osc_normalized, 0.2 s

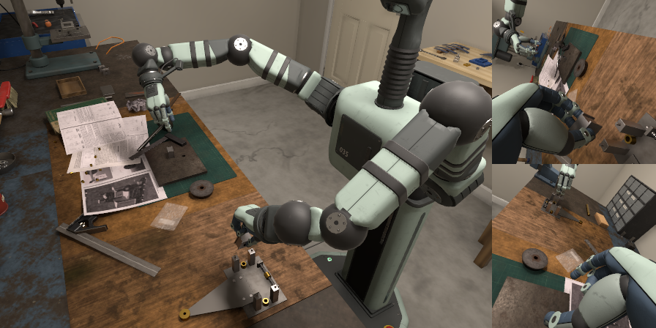R 529 -329 1054, -25 16 -96, 39 92 6, 33, tips 13 8 104, 12 71 105, 6 37 62, -8 34 55. L 503 104 1000, 21 -17 -96, 0 98 -17, 11, tips 16 -29 105, 19 -54 104, 4 -53 102, -9 -33 55. Base. Camera 711 519 1544, -36 -71 -60, -90 45 0

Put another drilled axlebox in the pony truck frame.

[0.001, 0.001, 0.003, 0.000, 0.000, 0.000, 0.18, 0.000, 0.000, 0.000, 0.000, 0.000, 0.000, 0.000, 0.000, 0.000, 0.000, 0.000, 0.000, -0.001, 0.001, -0.002, 0.000, 0.000, 0.000, 1.00, 0.000, 0.000, 0.000, 0.000, 0.000, 0.000, 0.000, 0.000, 0.000, 0.000, 0.000, 0.000, 0.000, 0.000, 0.000]
